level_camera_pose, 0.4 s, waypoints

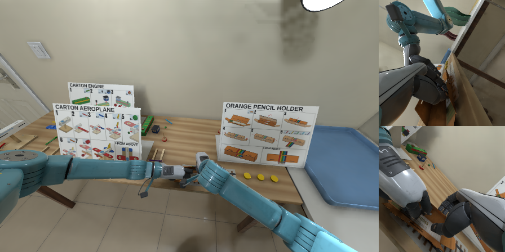R 47 515 297, 0 99 12, -3 -12 99, 35, tips 15 22 124, 21 72 125, 4 71 125. L -11 550 282, 48 82 31, -87 48 11, 2, tips 15 -39 124, 21 -55 125, 4 -56 125. Base. Head 3 41. Camera 570, 0 66 75, 100 0 0
R512629324500599512497488599035t500500500i500500500m500500500 L497638321548582531413548511002t500500500i500500500m500500500 B500500500 E500500

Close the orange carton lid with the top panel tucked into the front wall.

R512633323500600505497495600087t500472500i500527500m500529500 L497639320548582530412547510011t503509503
